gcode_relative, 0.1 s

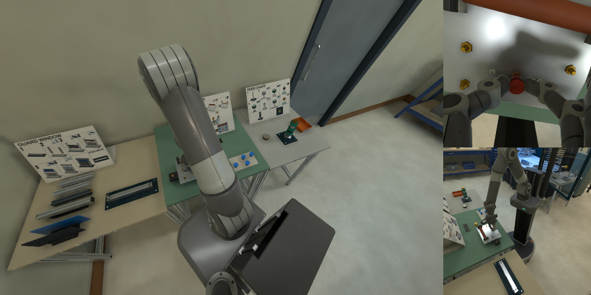R 423 -99 81, 0 -1 -100, -24 -97 1, 13, tips 0 -20 174, 30 101 174, 0 16 176, -30 99 175. Base. Head -45 53. Camera -8 104 884, 42 -43 -80, -71 -70 0

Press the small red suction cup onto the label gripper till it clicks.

G91 G1 X0.0 Y0.0 Z0.0 A0.0 B0.0 C0.0 S0.4
M100 (thumb) 0.0 -6.2 3.2
M100 (index) 0.0 -2.0 2.4
M100 (middle) 0.0 9.0 5.4
